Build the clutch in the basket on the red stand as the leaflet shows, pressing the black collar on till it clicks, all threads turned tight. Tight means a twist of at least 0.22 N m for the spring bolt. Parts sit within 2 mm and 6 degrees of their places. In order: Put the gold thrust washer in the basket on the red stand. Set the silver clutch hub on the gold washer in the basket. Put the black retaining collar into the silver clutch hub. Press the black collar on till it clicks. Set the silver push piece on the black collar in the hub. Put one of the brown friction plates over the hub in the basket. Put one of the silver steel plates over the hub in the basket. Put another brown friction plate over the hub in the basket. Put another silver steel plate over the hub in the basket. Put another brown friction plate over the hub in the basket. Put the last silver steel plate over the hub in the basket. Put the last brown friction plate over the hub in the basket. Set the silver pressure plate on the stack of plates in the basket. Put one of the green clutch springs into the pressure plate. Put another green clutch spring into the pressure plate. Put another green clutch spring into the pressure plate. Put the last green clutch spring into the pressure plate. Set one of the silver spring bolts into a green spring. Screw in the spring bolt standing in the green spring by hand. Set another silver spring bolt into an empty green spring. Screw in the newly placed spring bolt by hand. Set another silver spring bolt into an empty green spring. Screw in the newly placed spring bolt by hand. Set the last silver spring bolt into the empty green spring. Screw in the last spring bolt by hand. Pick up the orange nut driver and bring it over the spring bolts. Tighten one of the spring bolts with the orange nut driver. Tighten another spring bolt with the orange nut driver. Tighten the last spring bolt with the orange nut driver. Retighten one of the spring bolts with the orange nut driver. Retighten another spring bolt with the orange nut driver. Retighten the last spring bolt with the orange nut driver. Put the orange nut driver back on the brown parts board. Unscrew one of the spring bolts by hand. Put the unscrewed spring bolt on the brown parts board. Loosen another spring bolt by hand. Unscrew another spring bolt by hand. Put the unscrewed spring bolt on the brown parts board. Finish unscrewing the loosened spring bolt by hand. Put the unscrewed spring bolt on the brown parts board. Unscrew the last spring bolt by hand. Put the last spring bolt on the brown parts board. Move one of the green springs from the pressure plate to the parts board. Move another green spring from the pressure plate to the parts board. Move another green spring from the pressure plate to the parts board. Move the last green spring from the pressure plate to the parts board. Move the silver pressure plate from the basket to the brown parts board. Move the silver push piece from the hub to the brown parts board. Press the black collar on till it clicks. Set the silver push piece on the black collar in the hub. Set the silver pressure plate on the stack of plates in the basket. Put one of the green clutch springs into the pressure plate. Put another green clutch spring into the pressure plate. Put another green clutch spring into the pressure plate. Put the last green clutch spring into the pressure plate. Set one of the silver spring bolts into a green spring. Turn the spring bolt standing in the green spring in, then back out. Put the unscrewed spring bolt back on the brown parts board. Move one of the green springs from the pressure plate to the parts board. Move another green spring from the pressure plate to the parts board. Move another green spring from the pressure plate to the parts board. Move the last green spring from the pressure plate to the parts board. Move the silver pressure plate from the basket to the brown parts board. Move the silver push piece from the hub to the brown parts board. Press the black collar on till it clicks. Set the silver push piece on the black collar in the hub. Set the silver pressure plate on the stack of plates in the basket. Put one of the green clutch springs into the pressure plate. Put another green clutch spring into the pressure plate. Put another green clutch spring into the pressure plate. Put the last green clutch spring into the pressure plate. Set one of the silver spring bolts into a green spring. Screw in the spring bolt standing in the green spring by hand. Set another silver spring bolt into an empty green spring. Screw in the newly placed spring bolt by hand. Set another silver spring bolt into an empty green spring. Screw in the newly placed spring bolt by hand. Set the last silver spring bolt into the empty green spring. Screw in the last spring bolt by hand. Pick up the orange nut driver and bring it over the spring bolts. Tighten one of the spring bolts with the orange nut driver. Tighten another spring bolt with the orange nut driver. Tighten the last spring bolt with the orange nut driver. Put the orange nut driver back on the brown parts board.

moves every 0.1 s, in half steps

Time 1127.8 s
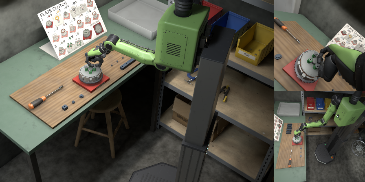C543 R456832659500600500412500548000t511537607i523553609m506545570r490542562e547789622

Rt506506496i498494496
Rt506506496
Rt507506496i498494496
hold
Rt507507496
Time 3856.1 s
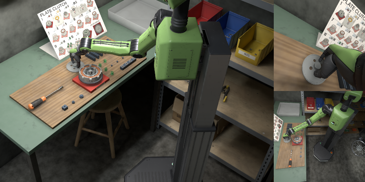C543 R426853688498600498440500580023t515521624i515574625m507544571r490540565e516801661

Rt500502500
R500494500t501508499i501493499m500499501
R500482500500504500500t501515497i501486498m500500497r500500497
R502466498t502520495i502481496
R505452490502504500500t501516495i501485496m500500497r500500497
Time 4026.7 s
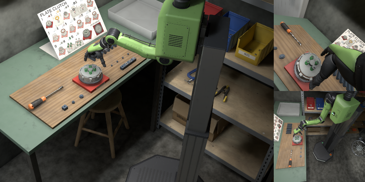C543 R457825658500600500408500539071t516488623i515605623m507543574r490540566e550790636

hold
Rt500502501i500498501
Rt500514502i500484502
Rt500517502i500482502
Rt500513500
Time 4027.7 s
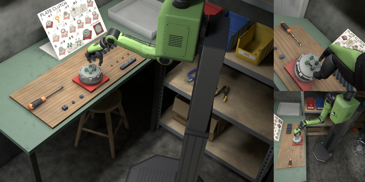C543 R457825658500600500408500539024t515519625i515572625m507543574r490540566e550790636

Rt500509500i500495500
Rt500499500i500499500
Rt500504499i500494499m500500499r500500499
Rt500503500i500498500m499500500r500500501
Rt500505499i500497499r500501500
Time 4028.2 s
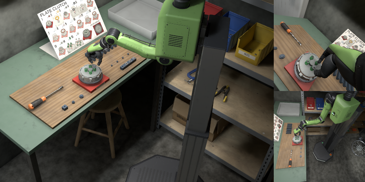C543 R457825658500600500408500539015t515525624i516566625m506543574r490540566e550790636

Rt500508499i500494499m500500498r500501498
Rt499501500i499501500m500500501r500500501
Rr500500501
Rt500497501
hold
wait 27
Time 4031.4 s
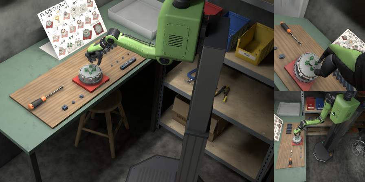C543 R457825658500600500408500539014t515526625i515567625m506543575r490541566e550790636

R498508496500498500500
R496518492500496500500
R496520492
R498516496
R500514498
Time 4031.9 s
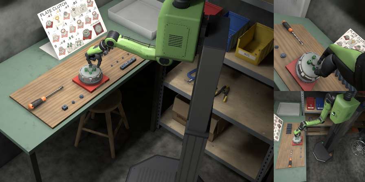C543 R456829657500600500407501537014t515526625i515567625m506543575r490541566e550790635

R500512500
hold
hold
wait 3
R500500498500498500500
hold
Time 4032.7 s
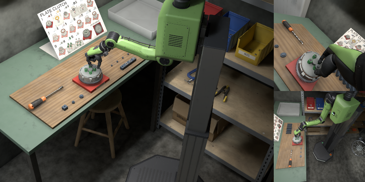C543 R456830657500600500407500537014t515526625i515567625m506543575r490541566e550790634

hold
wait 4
Rt500507500i500496501
hold
Rt500506500i501495500
Rt500501500i501492500
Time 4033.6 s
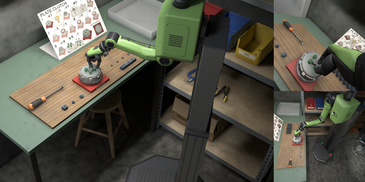C543 R456830657500600500407500537007t515531625i515563626m506543575r490541566e550790634

hold
R500500500t500503499i500497499
R502500500500500500500t500507498i500496498m500500498r500500498
Rm500500497r500500497
Rt501508498i501494498
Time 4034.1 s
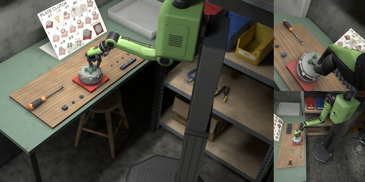C543 R457830657500600500407500537004t515533624i515561626m506543573r490541564e551790634

Rt501507499m500500497r500500497
Rm500500497
hold
hold
Rm500500498r500501499
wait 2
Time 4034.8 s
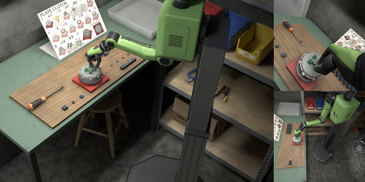C543 R457829657500600500407500537003t515534625i516559625m506544568r490542561e551790634

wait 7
Rt500501499i500499499m500500501r500500501
Rt500496500i500504500m500500503r500500502
Rt498496500i501505500r500500503
Rt494497500i505503500m500500503r500500503
Rt490501500i509499500m500500502
Rt489505500i511495500m500500502r500500502
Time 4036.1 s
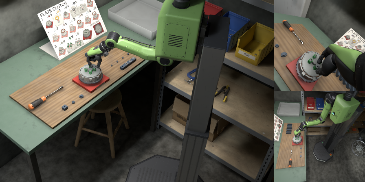C543 R457830657500600500407500537008t509530625i521563625m506544572r490542564e551790634

Rt493507500i508494500
Rt499507500i502494500m500501502r500500502
Rt504507500i497493499
Rt505507500i495493499
Rt505504500i496495499
